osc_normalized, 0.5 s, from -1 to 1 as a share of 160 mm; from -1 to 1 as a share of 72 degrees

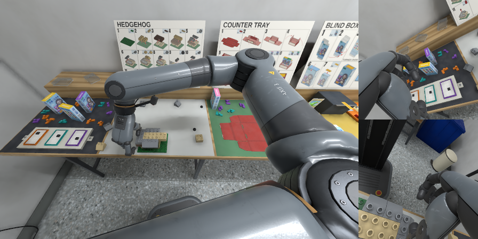R 386 92 79, 13 -3 -99, -88 46 -13, 26, tips 17 16 110, 27 75 109, 6 43 74, -13 40 66. L 399 386 304, 1 -1 -100, -100 -2 -1, 22, tips 18 -20 107, 26 -73 109, 6 -44 75, -13 -40 67. Head -14 51. Camera 124 -19 494, 61 -15 -77, -24 -97 0

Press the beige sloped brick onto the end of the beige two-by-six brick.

[0.131, 0.366, 0.085, 0.015, 0.035, -0.442, 0.48, -0.002, 0.006, -0.010, 0.000, 0.000, 0.000, 0.000, 0.000, 0.000, 0.000, 0.000, 0.000, 0.001, -0.001, 0.000, 0.000, 0.000, 0.000, 0.53, 0.000, 0.000, 0.000, 0.000, 0.000, 0.000, 0.000, 0.000, 0.000, 0.000, 0.000, 0.000, 0.000, 0.000]
